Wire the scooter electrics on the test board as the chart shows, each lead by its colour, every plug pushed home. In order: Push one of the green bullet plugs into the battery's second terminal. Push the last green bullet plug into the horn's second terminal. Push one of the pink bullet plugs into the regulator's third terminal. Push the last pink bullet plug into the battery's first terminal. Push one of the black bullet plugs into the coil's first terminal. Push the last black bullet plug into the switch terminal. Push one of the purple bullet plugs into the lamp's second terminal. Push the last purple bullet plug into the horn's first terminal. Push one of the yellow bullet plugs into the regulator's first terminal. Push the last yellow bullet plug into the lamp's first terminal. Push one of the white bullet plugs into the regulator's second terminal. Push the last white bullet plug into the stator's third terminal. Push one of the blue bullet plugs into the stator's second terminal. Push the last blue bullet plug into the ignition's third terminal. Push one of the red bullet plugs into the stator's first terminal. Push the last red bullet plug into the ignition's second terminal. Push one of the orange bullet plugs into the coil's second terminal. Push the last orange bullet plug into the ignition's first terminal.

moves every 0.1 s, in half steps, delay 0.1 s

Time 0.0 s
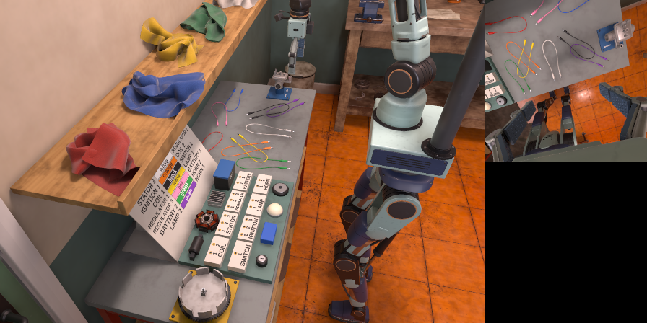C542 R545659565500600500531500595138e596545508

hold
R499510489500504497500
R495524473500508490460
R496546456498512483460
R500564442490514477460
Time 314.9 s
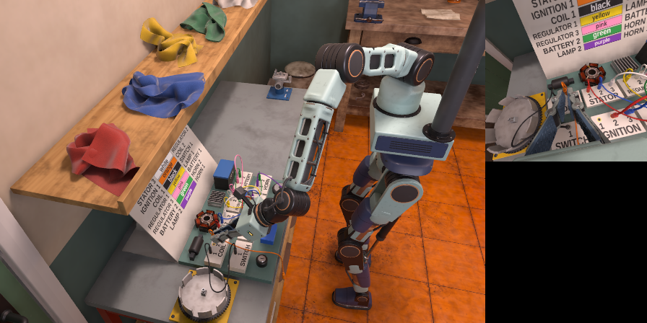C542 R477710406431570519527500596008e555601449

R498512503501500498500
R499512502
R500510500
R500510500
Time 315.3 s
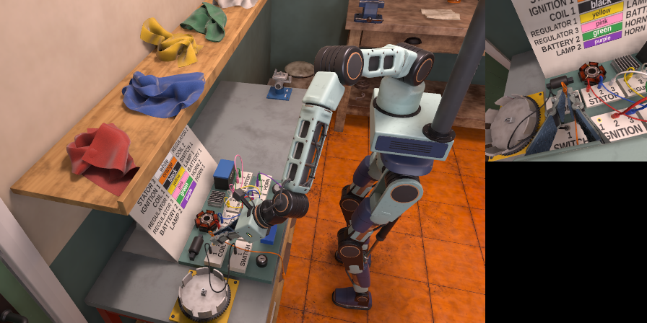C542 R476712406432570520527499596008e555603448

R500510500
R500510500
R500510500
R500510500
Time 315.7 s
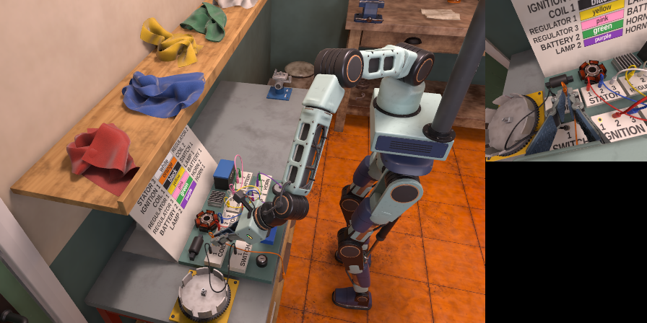C542 R476714406431570520527499596008e555604448

hold
hold
hold
hold
R500510500
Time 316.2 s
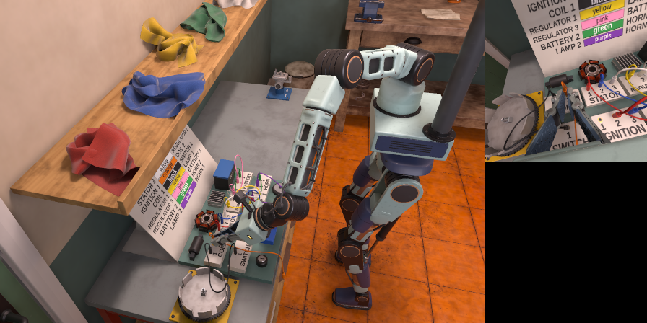C542 R476714406431570520527499596008e555604448

R502514501
R502516501
R502518501
R502520501
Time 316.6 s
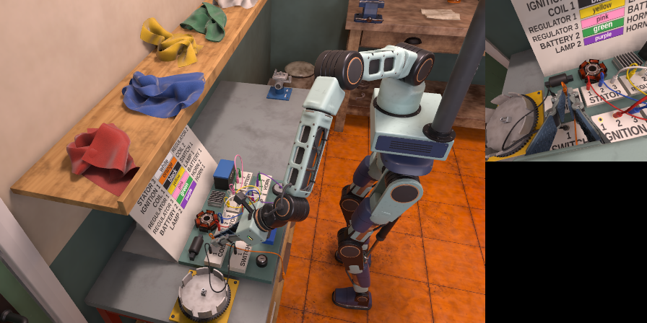C542 R476715406431569520527500596008e555605447

R502524501
R503526500
R504528501
R504522501
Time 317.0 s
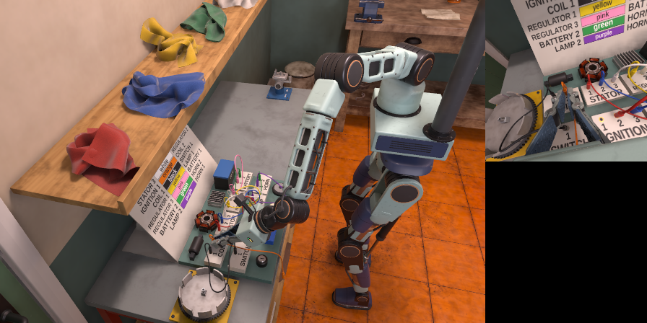C542 R476717406430569520527500596008e555607447

hold
hold
R503512500
R503506500499500494514
R503504500
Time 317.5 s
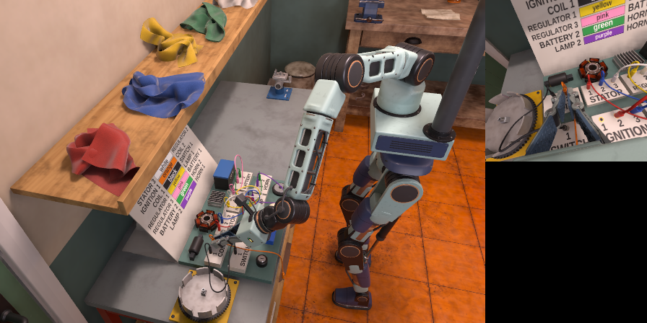C542 R476717406431569520527500596008e555606447

hold
hold
R500504503
hold
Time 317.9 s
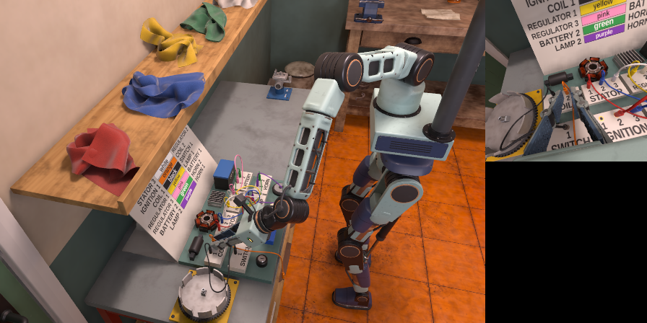C542 R476717406431570520527500596021e555606447

hold
hold
R506482499
R515458497
R527436488498500499500
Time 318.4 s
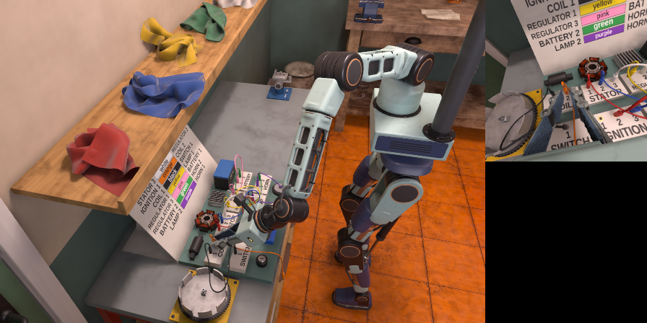C542 R477714406432570520527499596022e556602448

R544430479498498496500
R567446463497498490500e519450508
R588468450495498486504e520464500
R597492441494496485500e520480490
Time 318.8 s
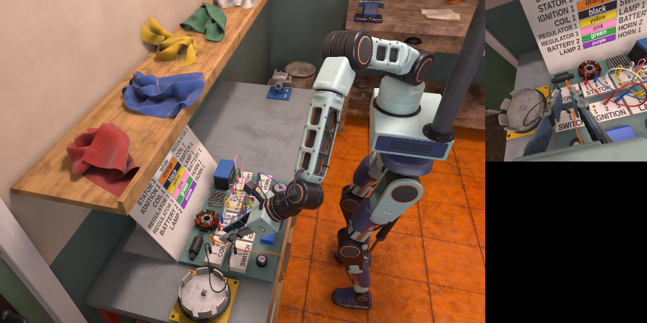C542 R489702400435574517525501597022e560591449

R600508434494496482508
R596522436494496482500
R593534433494496482500
R588550437495498483500
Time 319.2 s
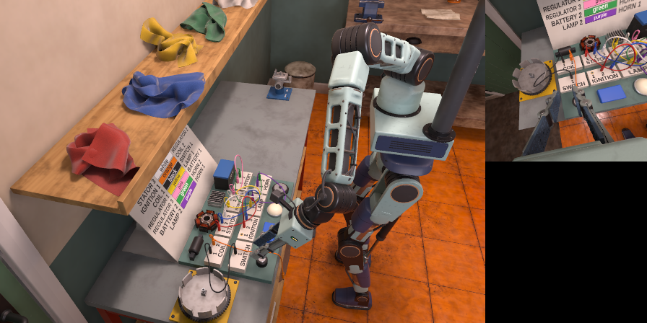C542 R510704387444582511522502597030e565592444

R575562440497500485500
R554582451498502486500e501572463
R534596460499502489500e497588465
R514592476501502493500
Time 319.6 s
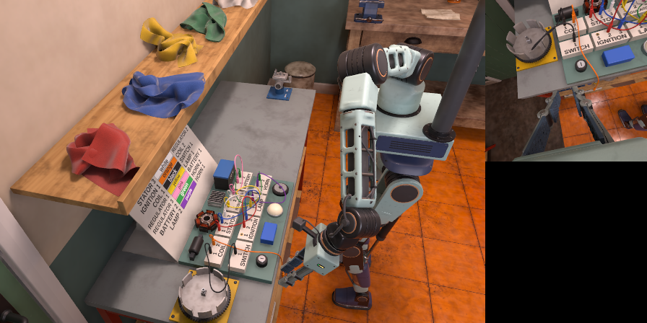C542 R525719375453588510524501597030e566607436

R503574487
R498552496
R498534499
R498518499
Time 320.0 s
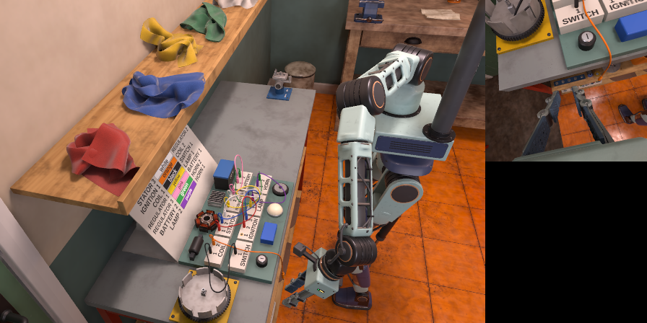C542 R526734372455589511524500597030e567617432

R498506499500500500500
hold
hold
hold
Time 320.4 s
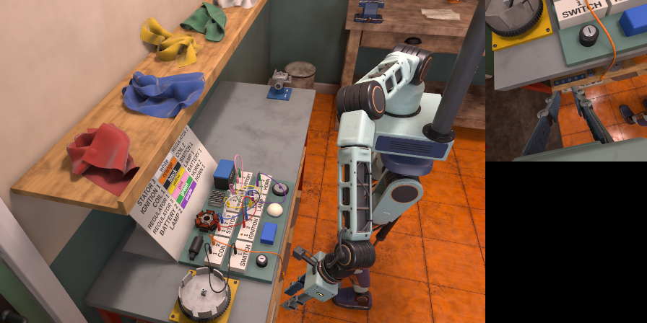C542 R526735372455589511524500597030e567618432

hold
R506510528500500500510
R514522554
R516530574e481474521
R518536580
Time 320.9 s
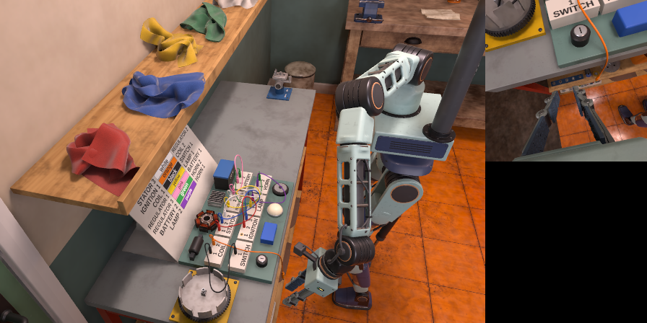C542 R528738379455589511524500597040e565614435

R514540582
R508538575
R500534561
R494530546
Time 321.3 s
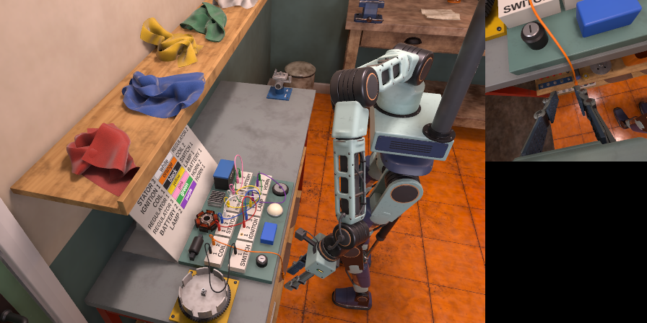C542 R530747396455589511524500597040e562611437

R491522528
R490514515
R493506505
hold
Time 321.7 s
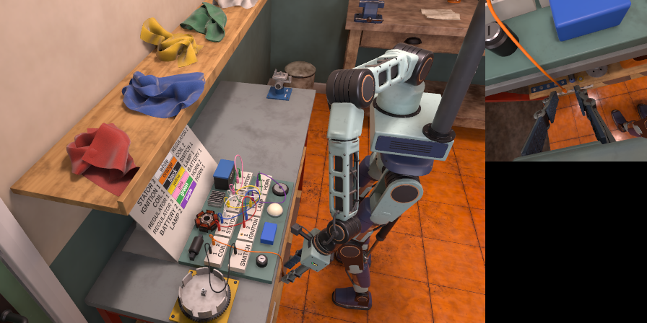C542 R528751402456589511524500597040e561613438

hold
hold
hold
R491508498500500497488
R484514498498500496460
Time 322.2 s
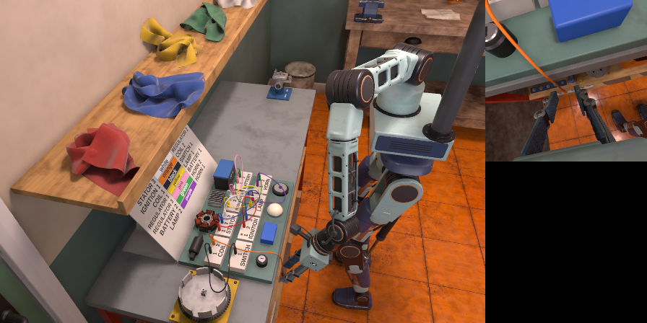C542 R527751402456589511524500597038e560613439

R487510500
R496504499
hold
hold
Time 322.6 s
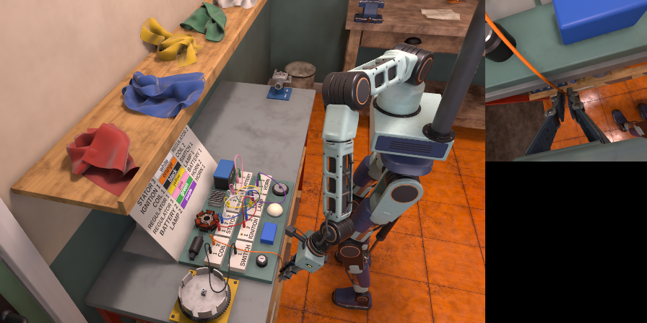C542 R526753401457590511524500597008e559615439

hold
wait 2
R510480497
R521456496
R529430492500500503500e513442505
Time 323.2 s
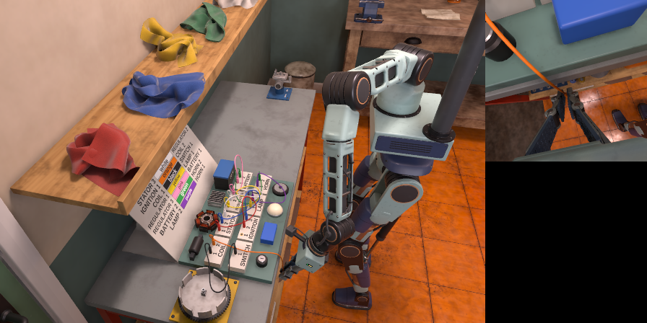C542 R527750401457590510524501597008e560610439

R533416493501502506500e519432508
R532398495501504508500e528420509
R527388495501504511500
R512380501501502511500
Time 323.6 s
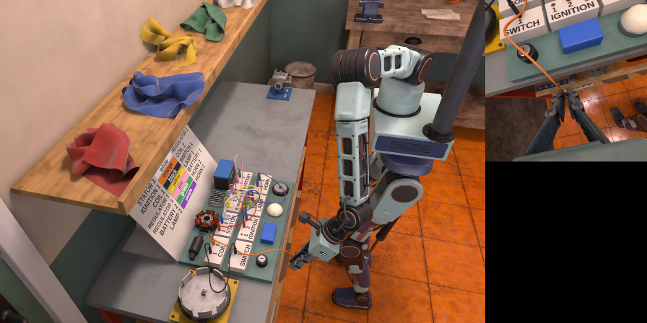C542 R534730400453588510525503597008e566593442

R494380508503502510500
R464390520502502507500
R438402527
R418420533e483456563
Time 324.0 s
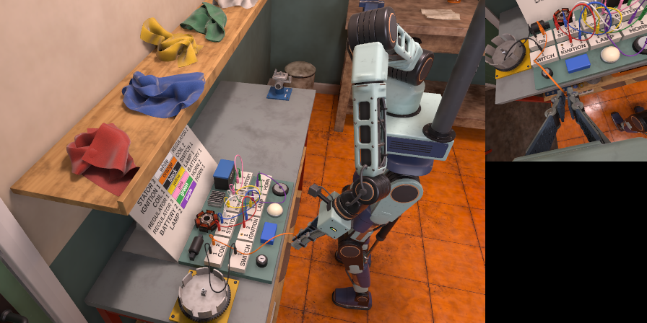C542 R530706402447584511526504597008e570576452

R406436536504500498500
R395452540502500497500
R394470538501498496500
R402508537502498497500
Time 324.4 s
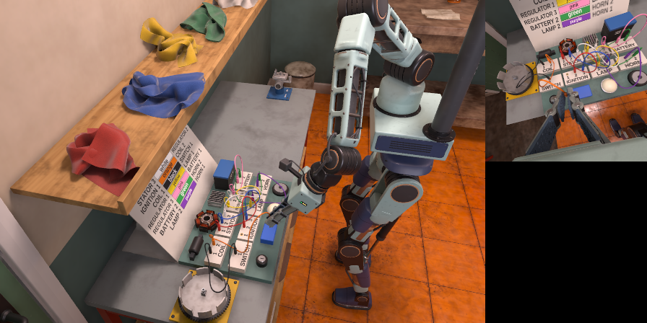C542 R509693410449585512526502597008e564573464

R417544531502498497500
R448566518
R479568507e473544489
R499556502
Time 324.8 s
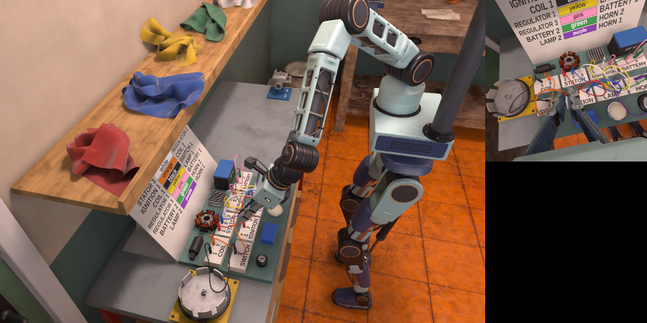C542 R494702415452587513525500597007e556582464

R500538500
R501518498
hold
hold
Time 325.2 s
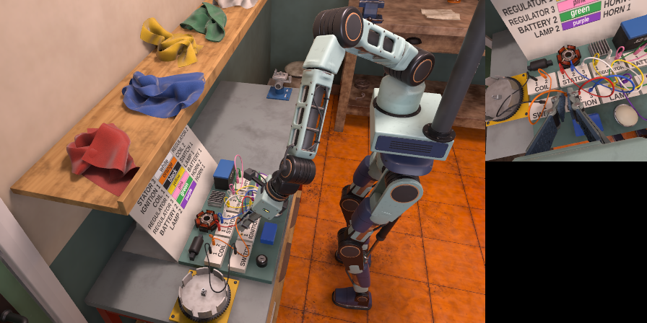C542 R494709416451586512524500597008e555585462

hold
R500500500
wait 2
R503502500
R504506498
R507508498
